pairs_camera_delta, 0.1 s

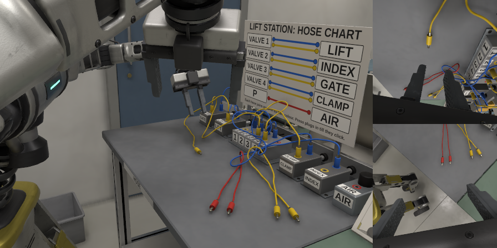R 12 -49 483, 4 63 77, 99 10 -13, 100. L 34 -41 1030, 23 97 -9, 95 -21 22, 30. Base. Camera 431, 0 -94 -33

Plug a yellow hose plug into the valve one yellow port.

R: position x=+0 y=-1 z=+0 | L: position x=-4 y=+34 z=+4 rotation rx=-3.8 ry=-5.6 rz=+4.2 | base forward=+0 left=+0 turn_left=+0.0
